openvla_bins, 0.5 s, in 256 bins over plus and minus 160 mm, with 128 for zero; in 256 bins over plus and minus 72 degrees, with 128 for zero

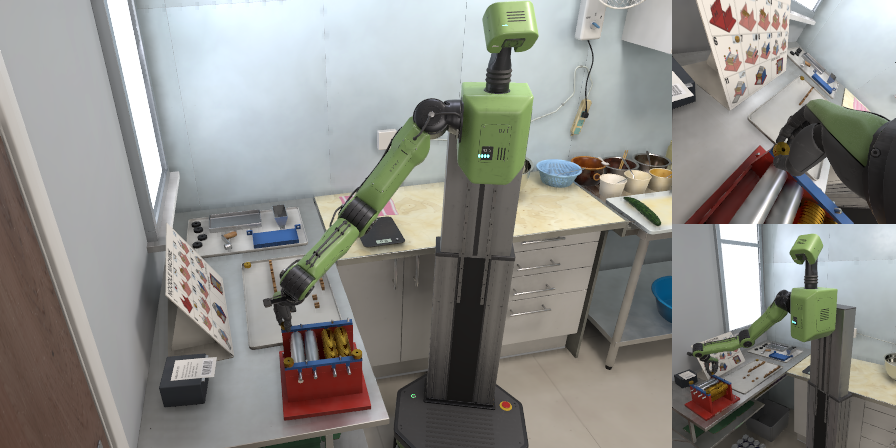R -140 277 1509, 5 89 46, -39 -41 83, 16, tips 15 31 124, 23 63 125, 5 62 124, -10 42 56. Base. Camera 1973, -3 -87 -49

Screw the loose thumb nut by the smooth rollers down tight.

128 128 127 128 128 128 80 126 108 132 129 141 130 128 139 130 128 128 129 128 128 128
